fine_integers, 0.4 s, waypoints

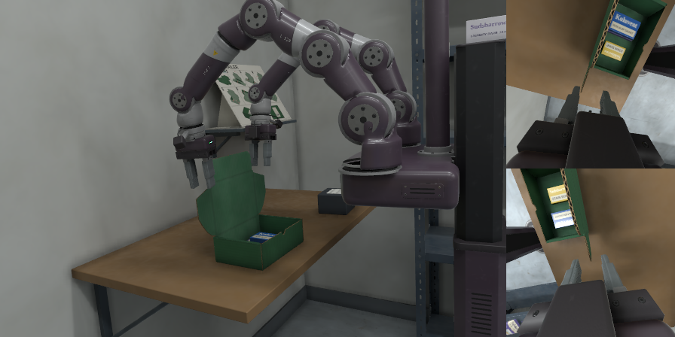R 483 -131 238, 0 16 -99, 99 -11 -2, 40. L 497 186 236, -1 -14 -99, -100 -5 2, 40. Base. Camera -125 1056 433, 47 -87 -16, -88 -46 -8
48274,-13091,23836,-22573,-20093,-1596,4007,49666,18561,23637,21976,-20845,1277,4010,0,0,0

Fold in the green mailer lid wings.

48219,-13079,23860,-22463,-20179,-1703,4007,51456,18345,24051,20286,-22367,1661,4010,10,-7,-1
